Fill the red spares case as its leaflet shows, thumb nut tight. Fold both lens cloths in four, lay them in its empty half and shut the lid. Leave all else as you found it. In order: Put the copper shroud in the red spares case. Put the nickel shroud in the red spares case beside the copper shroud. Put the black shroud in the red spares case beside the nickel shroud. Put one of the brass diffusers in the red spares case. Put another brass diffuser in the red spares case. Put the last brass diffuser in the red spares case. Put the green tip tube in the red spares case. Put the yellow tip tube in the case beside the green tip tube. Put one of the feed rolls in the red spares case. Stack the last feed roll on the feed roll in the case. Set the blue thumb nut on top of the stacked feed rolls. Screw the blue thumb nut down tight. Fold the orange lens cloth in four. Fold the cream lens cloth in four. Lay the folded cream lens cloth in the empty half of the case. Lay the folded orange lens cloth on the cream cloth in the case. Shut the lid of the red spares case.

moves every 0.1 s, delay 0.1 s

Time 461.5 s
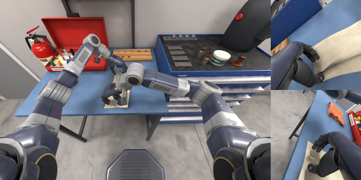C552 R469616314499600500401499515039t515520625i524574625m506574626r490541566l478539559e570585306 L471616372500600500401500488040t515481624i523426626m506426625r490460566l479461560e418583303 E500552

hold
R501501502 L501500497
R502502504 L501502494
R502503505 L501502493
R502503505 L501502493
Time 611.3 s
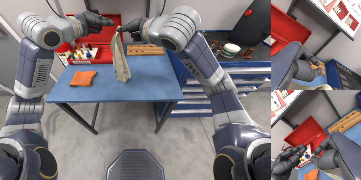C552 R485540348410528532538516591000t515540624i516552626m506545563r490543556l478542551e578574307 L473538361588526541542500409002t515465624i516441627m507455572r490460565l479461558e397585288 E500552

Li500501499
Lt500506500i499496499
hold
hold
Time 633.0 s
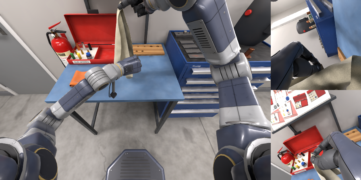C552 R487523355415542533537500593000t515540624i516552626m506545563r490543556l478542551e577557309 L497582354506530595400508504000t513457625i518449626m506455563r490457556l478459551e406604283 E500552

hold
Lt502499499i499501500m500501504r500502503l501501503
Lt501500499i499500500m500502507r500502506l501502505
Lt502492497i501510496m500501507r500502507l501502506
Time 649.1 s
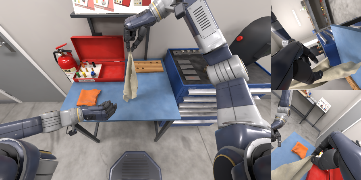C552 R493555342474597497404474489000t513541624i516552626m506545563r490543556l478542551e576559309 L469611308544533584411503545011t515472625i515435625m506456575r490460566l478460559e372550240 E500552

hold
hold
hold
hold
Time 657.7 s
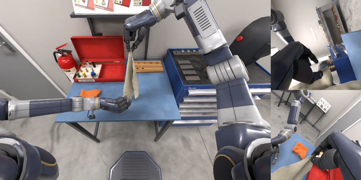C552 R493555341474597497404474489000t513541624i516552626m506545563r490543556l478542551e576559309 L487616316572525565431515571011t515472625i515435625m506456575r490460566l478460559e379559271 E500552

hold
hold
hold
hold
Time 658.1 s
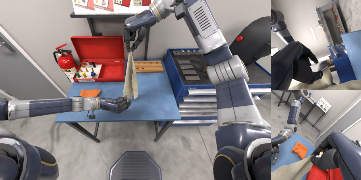C552 R493555341474597497404474489000t513541624i516552626m506545563r490543556l478542551e576559309 L487616316572525565431515571011t515472625i515435625m506456575r490460566l478460559e379559271 E500552

hold
hold
hold
hold
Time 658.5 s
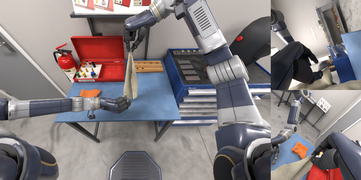C552 R493555341474597497404474489000t513541624i516552626m506545563r490543556l478542551e576559309 L487616316572525565431515571011t515472625i515435625m506456575r490460566l478460559e379559271 E500552

hold
hold
hold
hold
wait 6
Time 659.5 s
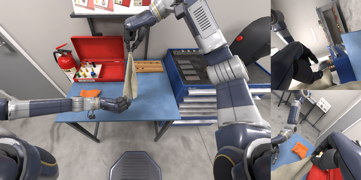C552 R493555341474597497404474489000t513541624i516552626m506545563r490543556l478542551e576559309 L487616316572525565431515571011t515472625i515435625m506456575r490460566l478460559e379559271 E500552

hold
hold
hold
hold
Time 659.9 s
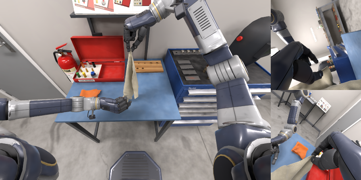C552 R493555341474597497404474489000t513541624i516552626m506545563r490543556l478542551e576559309 L487616316572525565431515571011t515472625i515435625m506456575r490460566l478460559e379559271 E500552

hold
hold
hold
hold
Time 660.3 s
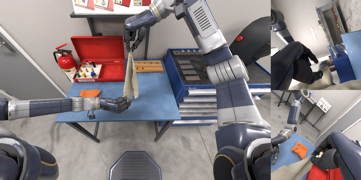C552 R493555341474597497404474489000t513541624i516552626m506545563r490543556l478542551e576559309 L487616316572525565431515571011t515472625i515435625m506456575r490460566l478460559e379559271 E500552

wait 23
L504500502
L507501504
L508502504
L508502504
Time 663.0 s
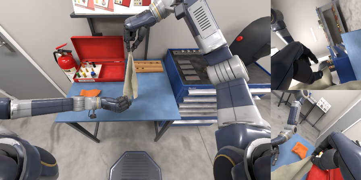C552 R493555341474597497404474489000t513541624i516552626m506545563r490543556l478542551e576559309 L489616318572525565431515571011t515472625i515435625m506456575r490460566l478460559e380561274 E500552

L508501504
L507501504
L507501504
L508501504
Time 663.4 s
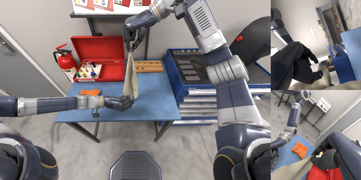C552 R493555341474597497404474489000t513541624i516552626m506545563r490543556l478542551e576559309 L492617320572525565431515571011t515472625i515435625m506456575r490460566l478460559e381562276 E500552

L508501504
L507501504
L507501504
L507501504
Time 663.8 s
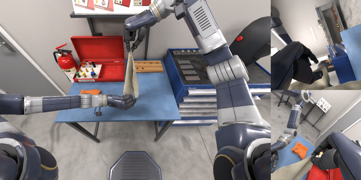C552 R493555341474597497404474489000t513541624i516552626m506545563r490543556l478542551e576559309 L495618322572525565431515571011t515472625i515435625m506456575r490460566l478460559e383564279 E500552

L508501504
L507501504
L504501502
hold
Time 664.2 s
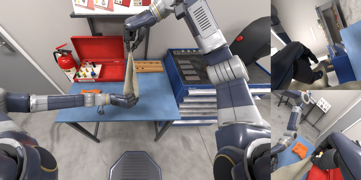C552 R493555341474597497404474489000t513541624i516552626m506545563r490543556l478542551e576559309 L498618324572525565431515571011t515472625i515435625m506456575r490460566l478460559e385566281 E500552

hold
hold
hold
hold
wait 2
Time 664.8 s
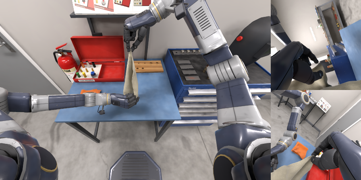C552 R493555341474597497404474489000t513541624i516552626m506545563r490543556l478542551e576559309 L498619325572525565431515571011t515472625i515435625m506456575r490460566l478460559e385566281 E500552

hold
hold
hold
hold
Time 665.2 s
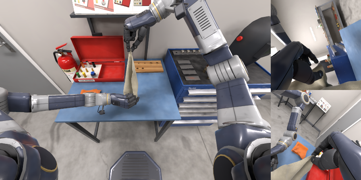C552 R493555341474597497404474489000t513541624i516552626m506545563r490543556l478542551e576559309 L498619325572525565431515571011t515472625i515435625m506456575r490460566l478460559e385566281 E500552

Lt500493500i500505500
hold
Lt500493500i500506500
Lt501494500i501506500
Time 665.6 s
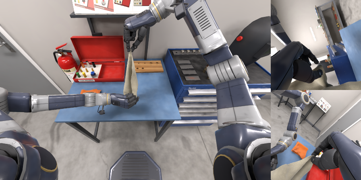C552 R493555341474597497404474489000t513541624i516552626m506545563r490543556l478542551e576559309 L498619325572525565431515571005t515467625i515438626m506456575r490460566l478460559e385566281 E500552

Lt501494500i501506500
Lt500494500i501506500
Lt500493500i501506500
Lt500493499i501506499
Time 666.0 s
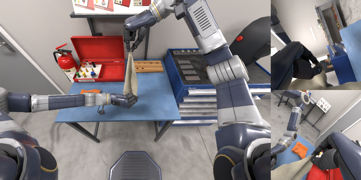C552 R493555341474597497404474489000t513541624i516552626m506545563r490543556l478542551e576559309 L498619325572525565431515571000t515460625i516445626m506456575r490460566l478460559e385566281 E500552

Lt500493499i501507498
Lt500493498i501507498m500500499
Lt501489496i502511496m500500497r500500498l501500499
Lt501483494i502516494r500500497l501500497
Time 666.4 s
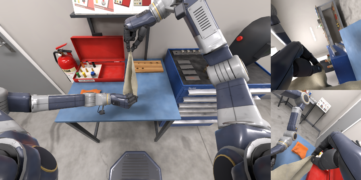C552 R493555341474597497404474489000t513541624i516552626m506545563r490543556l478542551e576559309 L498619325572525565431515571000t515460626i517447626m506456575r490460566l478460559e385566281 E500552

Lt501484495i502516494m500500497
Lm500500497r500500497
Lm500500497r500500497l500500498
Lm500500497l500499498
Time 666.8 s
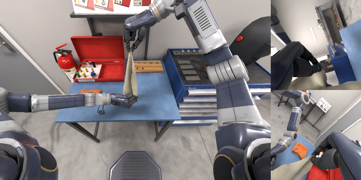C552 R493555341474597497404474489000t513541624i516552626m506545563r490543556l478542551e576559309 L498619325572525565431515571000t515458626i516447626m506456570r490460562l479460556e385566281 E500552

Lm500500497r500500497l500499498
Lm500500497l500499498
Lm500500497r500499497l500499498
Lm500500497l500499498
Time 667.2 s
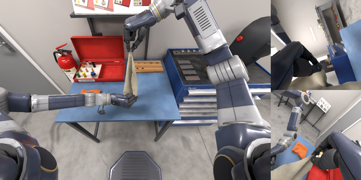C552 R493555341474597497404474489000t513541624i516552626m506545563r490543556l478542551e576559309 L498619325572525565431515571000t515458626i516447626m507456566r490460559l479459553e385566281 E500552

Lm500500497l500499498
Lm500499498r499499499
hold
Lr499499499e503494505
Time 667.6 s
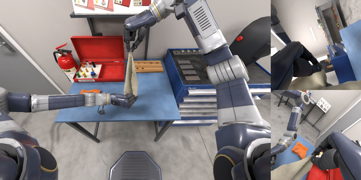C552 R493555341474597497404474489000t513541624i516552626m506545563r490543556l478542551e576559309 L498619325572525565431515571000t515458626i516447626m507455563r490458557l478458551e385566281 E500552

Lr500498499e504490507
Le506488509
R503501501 L503496496497498502500
R506502505500501498500 L507491491492495505500
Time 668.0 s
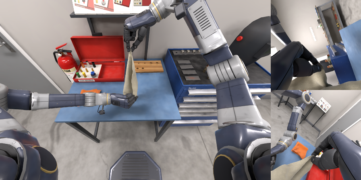C552 R493555342474597497404474489000t513541624i516552626m506545563r490543556l478542551e576559309 L498618324572526565431515571000t515458626i516447626m507455563r490457556l478458551e387561284 E500552

R509503507500502497500 L508487489489493506500
R509503507501502497500 L508487487489493506500
R509504508501502497500 L509488487489492506500
R509504509500502497500 L509488488488492507500
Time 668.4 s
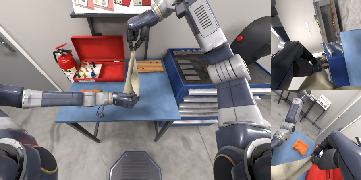C552 R496556345477597498403477491000t513541624i516552626m506545563r490543556l478542551e577558309 L501615321563540566424518562000t515458626i516446626m507455563r490457556l478458551e386556283 E500552

R509504509500502497500e502492499 L509487488488493507500
R509504508500502496500e501494499 L509487487489493506500
R510504508501502497500e500497500 L509487488489493506500
R510505507501502497500 L509486490490494505500
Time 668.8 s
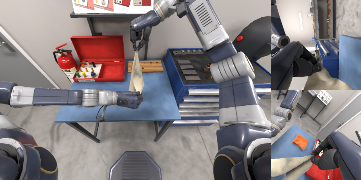C552 R500559350483599498402483494000t513541624i516552626m506545563r490543556l478542551e577556308 L504610315549559563414520548000t515458626i516446626m507455563r490457556l478458551e387552284 E500552

R511506507500502497500 L510486491491494505500
R510506507500501498500 L511486491491494505500
R510506507500501498500 L511486492491494505500
R511506506500502497500 L511486492491494505500
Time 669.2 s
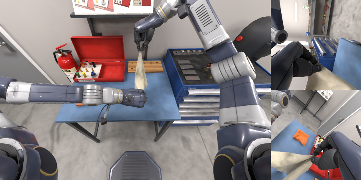C552 R504562353486599499401486496000t513541624i516552626m506545563r490543556l478542551e578556308 L508605312540571559410520538000t515458626i516446626m507455563r490457556l478458551e390551287 E500552

R511506506501502497500 L511486491491494505500
R510506506501502498500 L511486491491494505500
R510507506500502498500 L510486491491494505500
R511507507500501497500 L510486492491494505500e518485510
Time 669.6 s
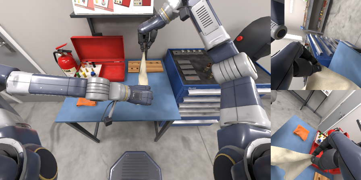C552 R509565357490599500401490500000t513541624i516552626m506545563r490543556l478542551e579556307 L512599308528582550405517525000t515458626i516446626m507455563r490457556l478458551e399542293 E500552

R510507506500501497500 L510486493491495505500e516496511
R508508505500502498500 L510486494491495505500e515497511
R509510504500502498500 L509486496492495504500e516491508
R509511504501501498500 L509486496492495504500
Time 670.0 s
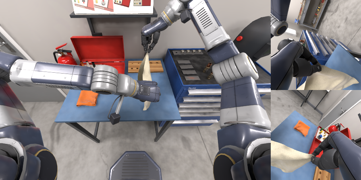C552 R514569360494600499400494502000t513541624i516552626m506545563r490543556l478542551e580557307 L516593305517590540402512516000t515458626i516446626m507455563r490457556l478458551e406538297 E500552

R509511504501501498500 L509485496492495504500e516493507
R508511503500501498500 L509485496492495504500e517501509
R508511504500501498500 L509486496492495505500e517502510
R509511504500502498500 L509487496492495505500e518502510
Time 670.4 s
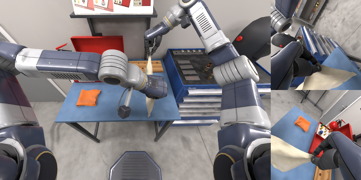C552 R518574362496600500400496503000t513541624i516552626m506545563r490543556l478542551e581559307 L520587304509595529401507507000t515458626i516446626m507455563r490457556l478458551e413536301 E500552

R509510504500502498500 L509486496493495504500e519505510
R508510504500501498500 L509486496493495504500e518503509
R506508502500501498500 L506490497494496503500
L502495498
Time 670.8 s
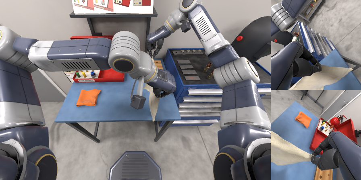C552 R521578364499600500400499505000t513541624i516552626m506545563r490543556l478542551e582560306 L523582302502598520400502500000t515458626i516446626m507455563r490457556l478458551e419537304 E500552

hold
hold
hold
hold
